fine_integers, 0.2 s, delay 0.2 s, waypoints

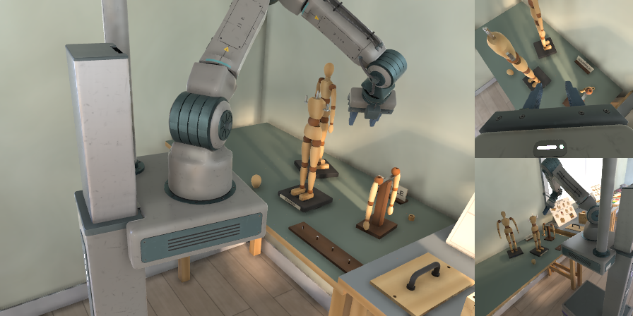R 550 35 323, 31 54 -78, 87 -50 0, 46. Base. Camera -261 -812 703, 41 81 -41, 90 -44 4
55024,3477,32306,-23265,-13477,-8122,4627,0,0,0

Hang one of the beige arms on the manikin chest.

58119,9,28746,-25790,-9960,-8930,4627,39,2,1
